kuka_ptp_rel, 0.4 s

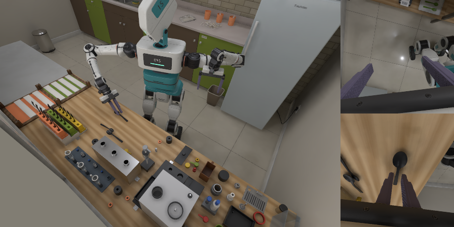R joints 53 83 -77 123 92 -41 148, 388 -239 35, 26 51 -82, -89 45 0, 20. L joints 87 105 -47 139 122 -114 41, 199 380 264, 0 0 -100, 0 -100 0, 128. Torso joints 327. Base. Camera 1148 314 1016, -65 -13 -75, -24 97 4

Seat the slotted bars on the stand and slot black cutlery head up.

R: PTP_REL {A1 -1.19, A2 -0.96, A3 -0.72, A4 -1.27, A5 -0.70, A6 1.34, A7 -0.71}
R: GRIP(0.0)
